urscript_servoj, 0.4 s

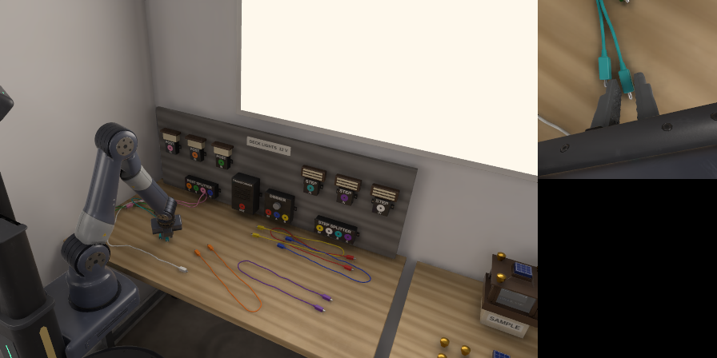R joints 14 30 120 59 28 -113, 425 2 29, 33 33 -88, 72 -69 1, 19. Torso joints 425. Base. Camera -563 -925 1037, 78 38 -49, 46 -89 4
servoj([0.2442, 0.5196, 2.0888, 1.0304, 0.4914, -1.9695])
rq_move(212)
set_torso([0.425])
set_base([0.000, 0.000, 0.0000])

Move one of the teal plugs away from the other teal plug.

servoj([0.2451, 0.5635, 2.0908, 1.1082, 0.4688, -2.0573])
